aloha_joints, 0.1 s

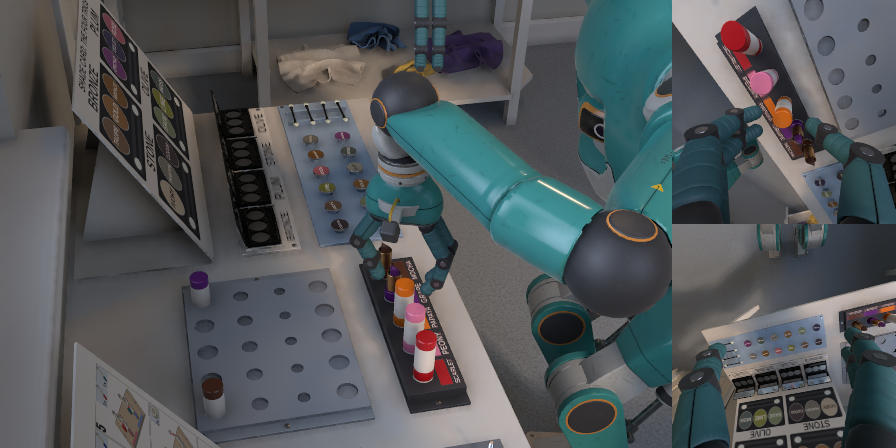R joints 137 55 -65 114 117 -100 4, 385 -49 256, 0 0 -100, 0 100 0, 126, tips 0 -75 146, 12 74 147, -12 74 147. L joints 89 87 -48 124 -83 95 42, 427 271 92, -4 1 -100, 94 -33 -4, 48, tips 0 33 145, 12 -32 147, -12 -32 146. Torso joints 317. Camera 518 1133 816, -1 -80 -60, -100 1 0
[1.550, 1.511, -0.833, 2.170, -1.449, 1.658, 0.725, 0.38, 0.000, 0.033, 0.145, 0.012, -0.032, 0.147, -0.012, -0.032, 0.146, 2.392, 0.962, -1.139, 1.996, 2.048, -1.745, 0.076, 1.00, 0.000, -0.075, 0.146, 0.012, 0.074, 0.147, -0.012, 0.074, 0.147, 0.317]

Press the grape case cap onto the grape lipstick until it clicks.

[1.602, 1.441, -0.837, 2.063, -1.456, 1.717, 0.689, 0.38, 0.000, 0.033, 0.145, 0.012, -0.032, 0.147, -0.012, -0.032, 0.146, 2.391, 0.962, -1.140, 1.994, 2.047, -1.745, 0.075, 1.00, 0.000, -0.075, 0.146, 0.012, 0.074, 0.147, -0.012, 0.074, 0.147, 0.317]
